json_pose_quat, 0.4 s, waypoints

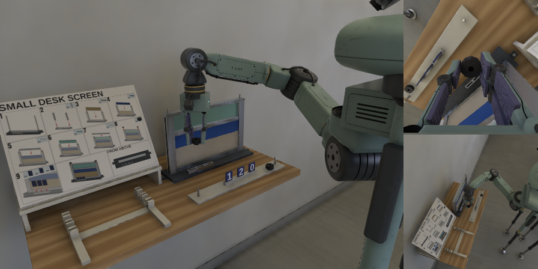R 662 147 985, -1 0 -100, 76 64 0, 30. Base. Camera -51 633 1310, 77 -54 -34, -59 -81 -3
{"arm": {"position": [0.662, 0.147, 0.985], "rotation": [0.004, -0.422, -0.907, 0.000], "gripper": 0.030}, "base": [0.000, 0.000, 0.000]}

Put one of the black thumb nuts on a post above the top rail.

{"arm": {"position": [0.721, 0.162, 1.062], "rotation": [-0.001, -0.099, -0.995, -0.002], "gripper": 0.000}}
